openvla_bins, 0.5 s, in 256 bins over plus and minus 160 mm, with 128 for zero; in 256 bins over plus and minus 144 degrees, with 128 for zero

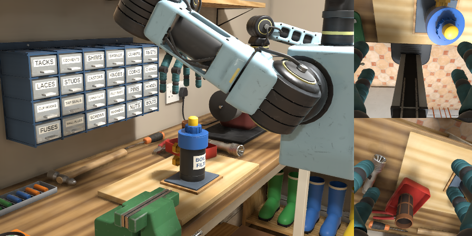R 249 -63 1233, -1 97 24, -30 23 -93, 85, tips 19 -50 131, 19 50 131, -19 51 131, -19 -51 131. L 11 -85 1006, -1 97 25, 54 -20 82, 98, tips 19 57 131, 19 -57 131, -19 -57 131, -19 58 131. Base. Camera 474, 1 -97 -24

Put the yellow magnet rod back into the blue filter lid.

done
